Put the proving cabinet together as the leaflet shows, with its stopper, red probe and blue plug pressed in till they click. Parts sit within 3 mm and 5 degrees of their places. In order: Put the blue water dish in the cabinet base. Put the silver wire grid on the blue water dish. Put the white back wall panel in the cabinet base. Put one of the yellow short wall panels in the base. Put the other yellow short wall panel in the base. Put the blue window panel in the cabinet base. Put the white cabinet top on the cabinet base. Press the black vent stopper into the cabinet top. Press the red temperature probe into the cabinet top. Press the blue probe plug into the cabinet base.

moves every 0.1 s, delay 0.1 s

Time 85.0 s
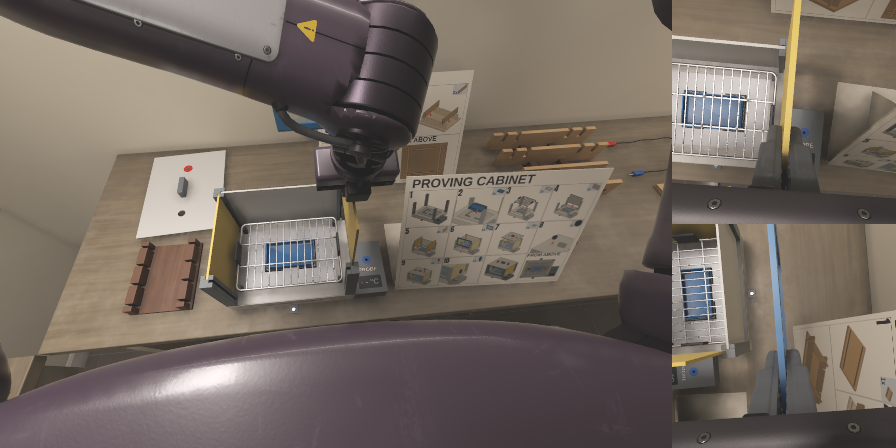C561 R501582371464593500492497600004e569516306 L506601322497595531600500509003e440506291 E494560

hold
hold
L499508498
L499519498e505508506
L499529499e508512508
L499534499
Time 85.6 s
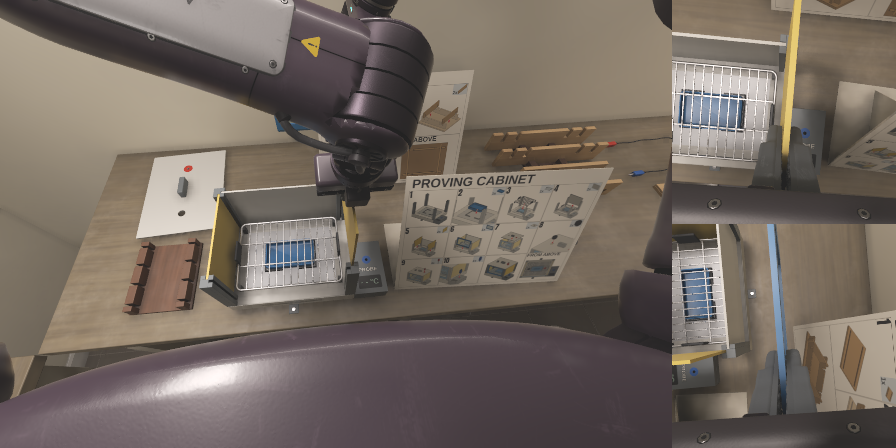C561 R501582371464593500492497600004e569516306 L506606322497595532600500509003e443508293 E494560

L499537498
L499537498
L499537498
L499535498
L499528498
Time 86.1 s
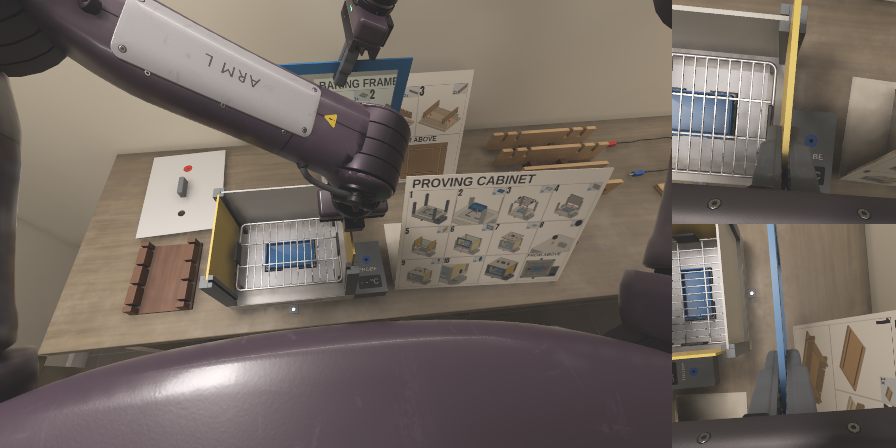C561 R501581371464593500492497600004e569515306 L506629321497595532600500509003e448520299 E494560

L499519498
L499513498
L499510498e504505502
L499505499
hold
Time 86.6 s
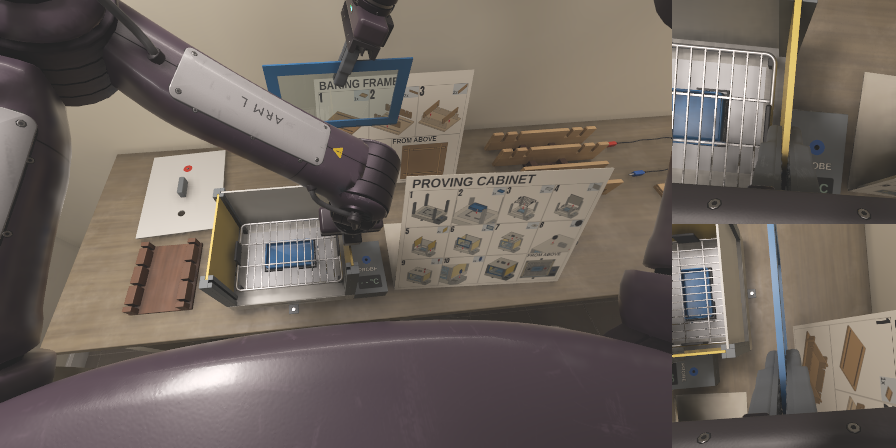C561 R501582371464593500492497600004e569516306 L506637321497595532600500509003e450524301 E494560

hold
hold
L499501499500500500516
hold
hold
hold
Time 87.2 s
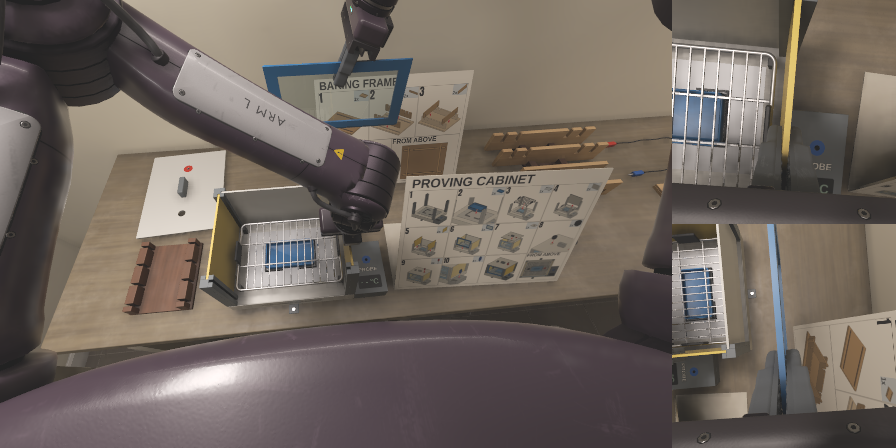C561 R501582371464593500492497600004e569516306 L506637322497595532600500509012e450524301 E494560

hold
hold
hold
hold
hold
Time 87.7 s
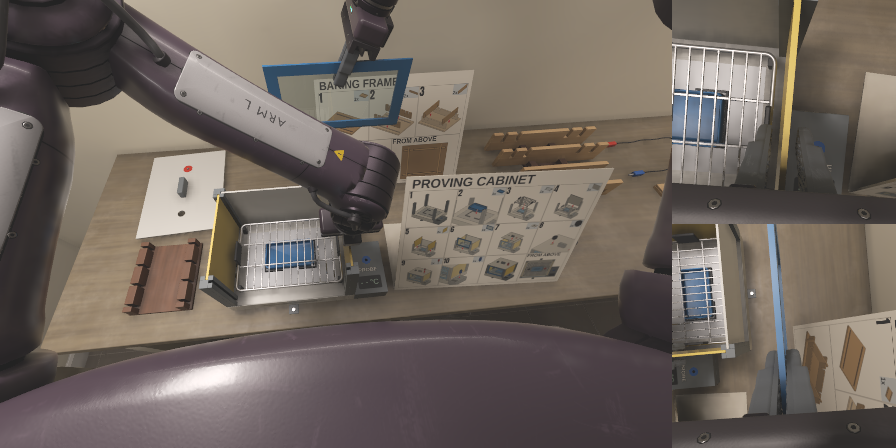C561 R501582371464593500492497600004e569516306 L506637321497595532600500509019e450524301 E494560

hold
L500488495
L499476491500500500506
L492465491
L482461494501500500514
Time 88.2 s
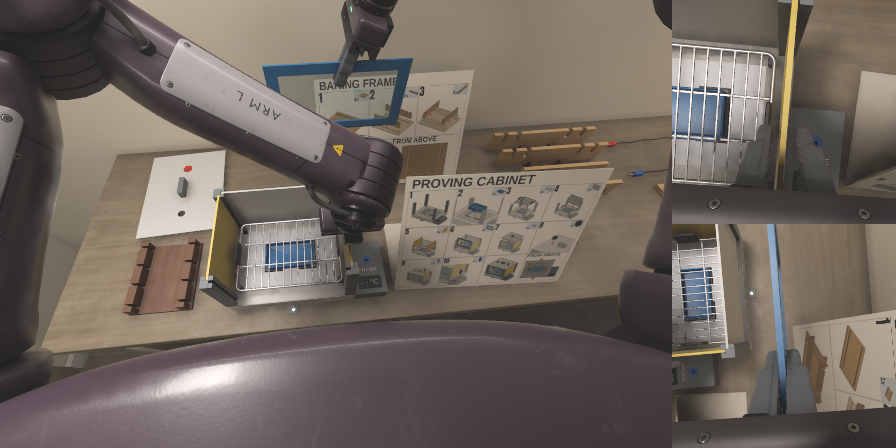C561 R501582371464593500492497600004e569516305 L504628319497595532600500509022e446519298 E494560

L467469504
L456482514e455487489
L450492519e454493488
L449497520500499500500e455498488
L449498519e457501487
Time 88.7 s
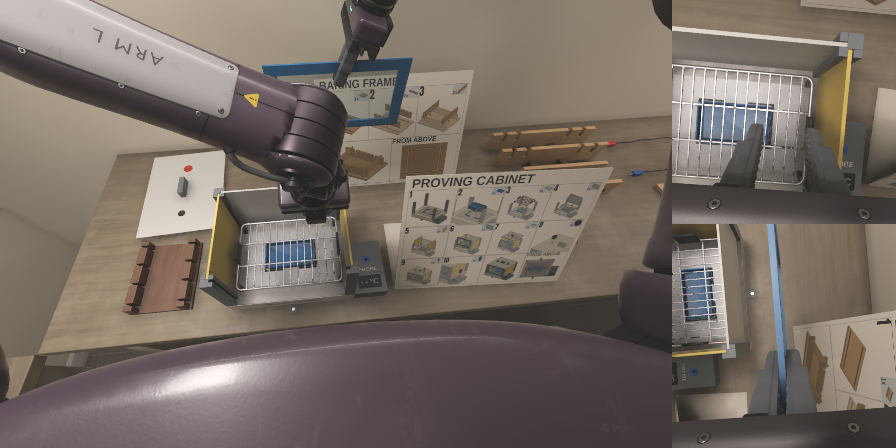C561 R501581371465593500492497600004e569516306 L485618326497595532600500509033e424512292 E494560

L450497518500499500500e459502484
L451497518e461506483
L451498519e458517485
L450497520501499500500e456526485
R499500497 L450498519e460528484
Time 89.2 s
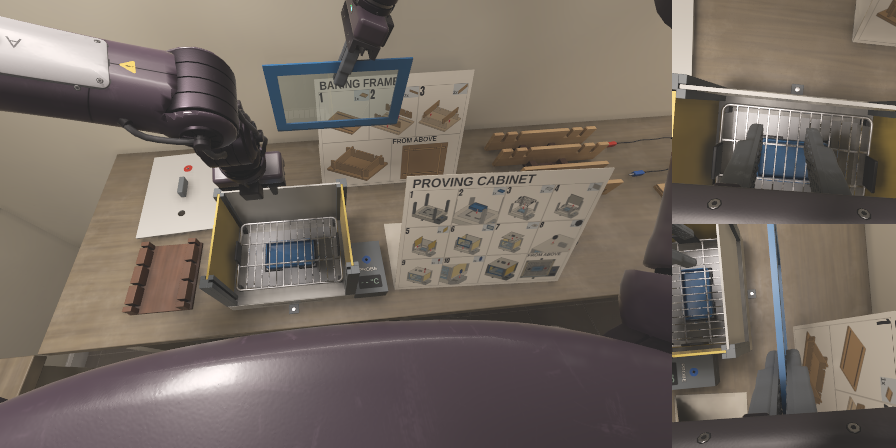C561 R501581371464593500492496600004e569516306 L458617337497595532599500511033e399518283 E494560

R495501488 L450498519e468524483
R490501477 L451498519501499501500e475518483
R484502464 L451501518e479520486
R480504455499500500500 L452505518e483518488
R478505452 L455513518e488520493
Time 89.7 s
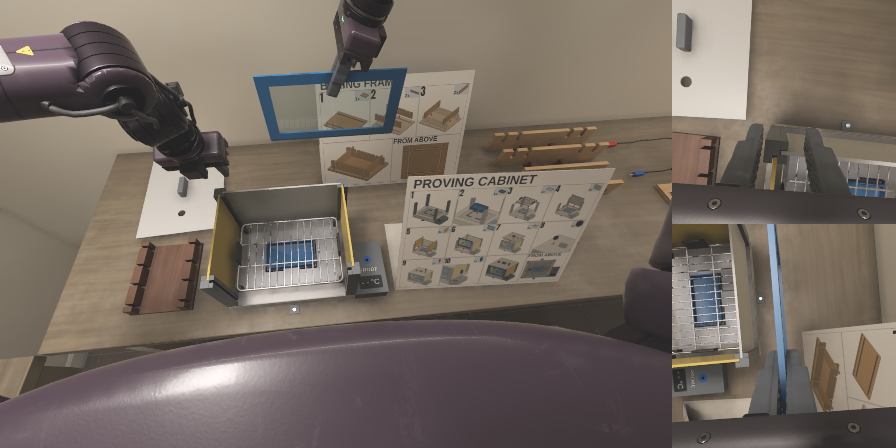C561 R496583360465594501492496600004e575516304 L430618349496594533599500512033e384529273 E494560

R477505452499499500500 L457521518e491523497
R477505453 L457526517500499500500
R476505453 L459527517501499500500
R477504452498500501500 L460527516e498519503
R478504451 L460528515501499501500e501520507
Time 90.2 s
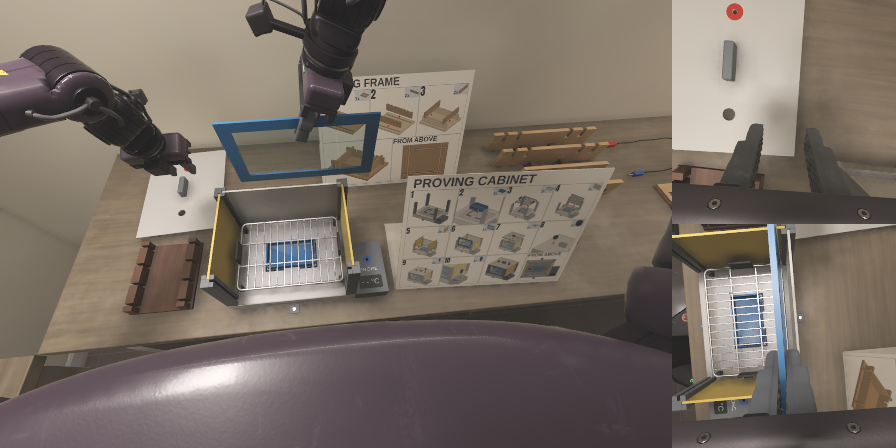C561 R482586334465594499492498600004e576518305 L406631359496594533599500513033e381540272 E494560

R478505452 L462529516
R478505452 L467531517
R478505453499499500500 L475534517
R479504456 L484535516
R484503465 L493529512
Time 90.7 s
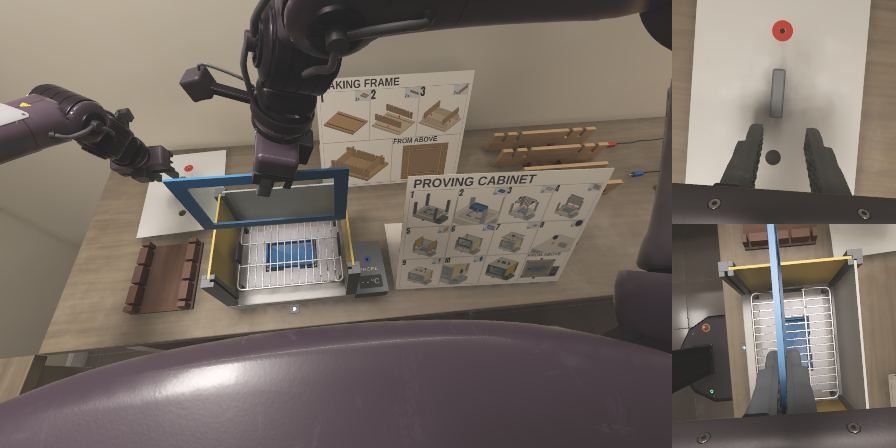C561 R469590309465594498491499600004e567519308 L388649369495594533599500514033e386550280 E494560

R490501475 L499521508
R496500486499500500500 L503510504
hold
hold
hold
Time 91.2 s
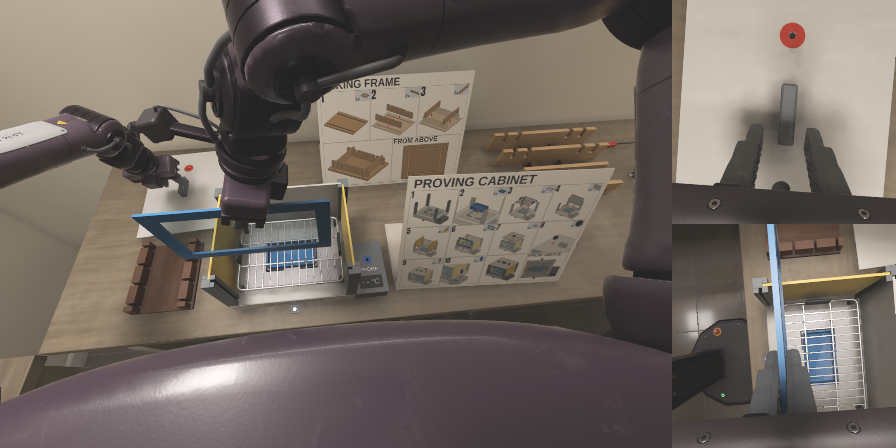C561 R464590300465594497491500600004e563519309 L386657372495594533599500514033e389554283 E494560

L501499499
hold
hold
hold
hold
R510501492501500500500
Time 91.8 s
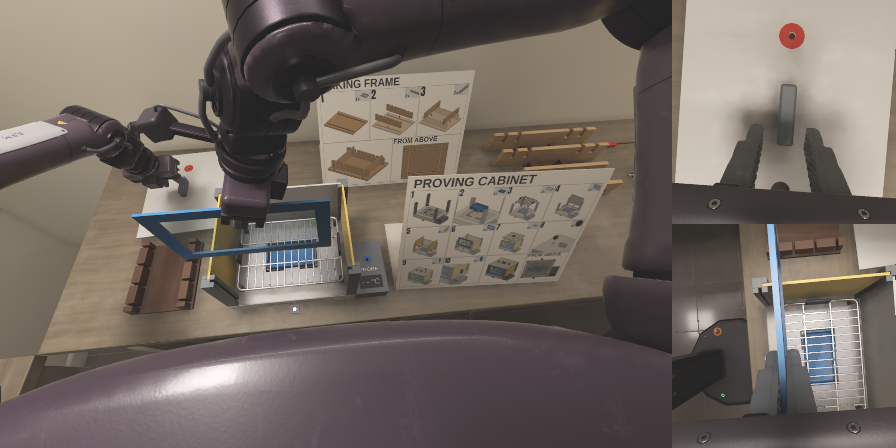C561 R464591301465594497491500600004e563519309 L386658372495594534599500514033e389554283 E494560

R518503485501500499500
R523506482501500498500e512499498
R522508482500500498500e510500498
R515511487
R506513494
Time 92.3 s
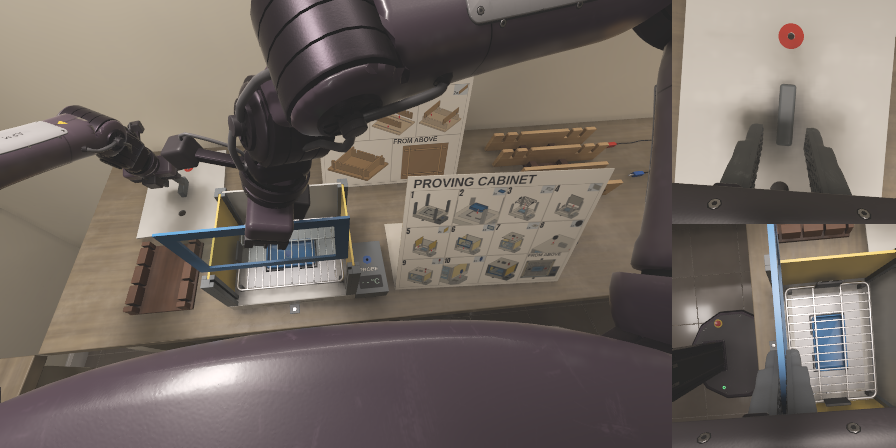C561 R473595293467594498491500600004e569519308 L386657372495594534599500514033e388554283 E494560

R502512499
R500509499
R499504498
R498500498
R500500498500500501500
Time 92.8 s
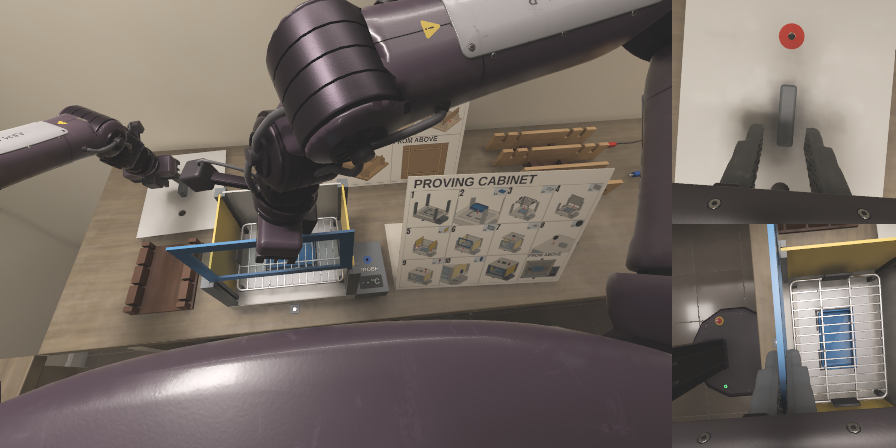C561 R473599293468595497491500600004e567521309 L386658372495594534599500514033e389554282 E494560

R502502498500500503500
R503502499
R503501500500500502500
hold
hold
